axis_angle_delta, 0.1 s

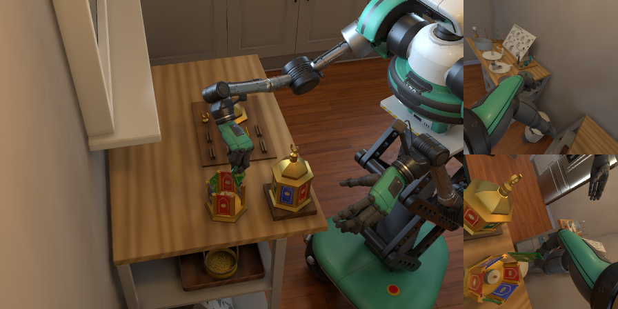R 594 -142 214, 27 15 -95, -31 95 6, 0, tips 15 38 124, 24 50 126, 6 53 125, -10 43 55, -22 42 51. L 534 217 392, 59 -56 -58, -70 -71 -3, 96, tips 15 12 123, 21 -106 124, 4 -106 125, -13 -107 122, -28 -104 102. Base. Camera 1137 772 1298, -36 -62 -70, -86 50 -1

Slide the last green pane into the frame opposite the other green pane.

right position: 0.1 0.0 -0.1; rotation: 0.53 -0.85 0.07 0.3; thumb: 0.2 1.3 -0.4; index: -0.1 -0.3 -0.1; middle: 0.0 -0.5 -0.3; ring: 0.0 -0.1 0.0; little: 0.0 0.0 0.0
left position: 0.0 0.0 0.0
